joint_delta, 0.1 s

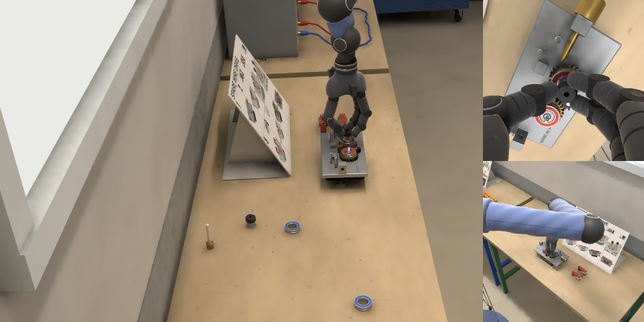R joints 81 60 -108 120 -69 -17 -51, 565 -352 110, 1 1 -100, -95 -32 -1, 11, tips 0 -17 175, 15 13 177, -15 19 178. Torso joints 930. Base. Camera 829 1416 1124, 2 -85 -52, -100 3 -8

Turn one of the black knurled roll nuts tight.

R492501511502494496746490t500526487i500483492m500476490 B500500500
